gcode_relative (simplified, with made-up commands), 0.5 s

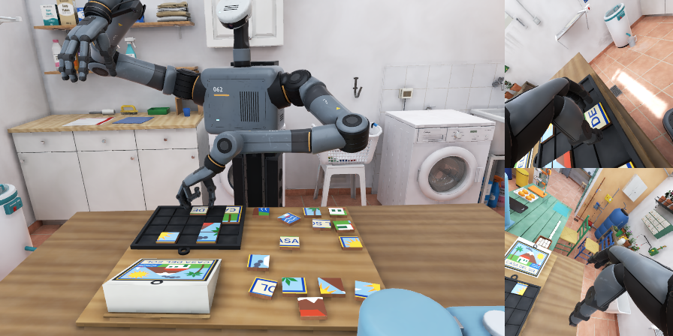R 562 -201 453, 0 0 -100, 100 0 0, 96, tips 17 -13 122, 29 106 123, 6 107 125, -18 107 121. L 410 -38 49, 2 0 -100, -25 97 0, 55, tips 17 -10 124, 27 -81 124, 6 -81 125, -14 -43 56. Base. Camera 1251 410 497, -90 -29 -34, -29 96 -3

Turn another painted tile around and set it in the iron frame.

T1 G91 G1 X0.1 Y1.0 Z-0.3
T2 G91 G1 X26.8 Y80.5 Z13.8 A0.0 B0.0 C22.5 S57.2
T2 M100 (index) 0.4 -0.9 0.0
T2 M100 (ring) 0.1 1.5 7.4
